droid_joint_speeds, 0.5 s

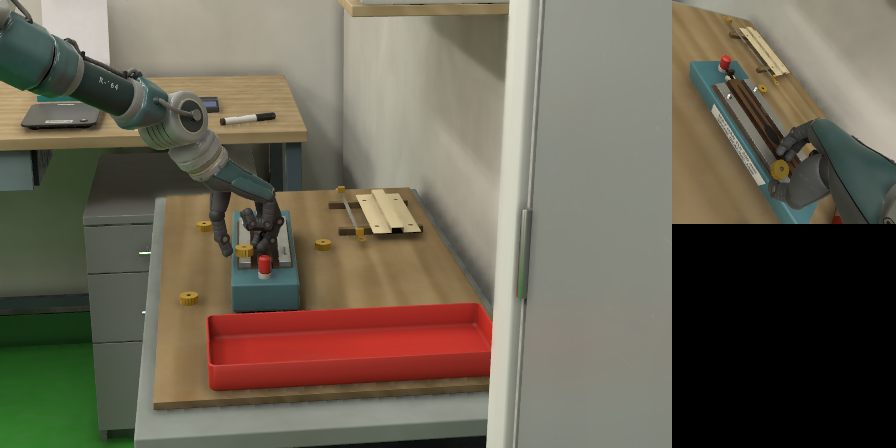R joints 50 78 -85 112 48 -27 31, 448 -285 82, 0 0 -100, 92 39 0, 34, tips 15 23 125, 24 71 126, 6 71 126, -10 40 66, -22 39 59. Torso joints 793. Base. Camera 414 -1785 623, 10 94 -32, 99 -11 0

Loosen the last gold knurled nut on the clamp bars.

[-0.31, -0.30, 0.35, 0.24, -0.83, -1.37, 1.93, 0.78, 0.000, 0.013, -0.001, 0.000, -0.016, 0.000, 0.000, -0.015, 0.000, 0.000, 0.000, 0.000, 0.000, 0.000, 0.000, 0.000, 0.000, 0.000, 0.000]
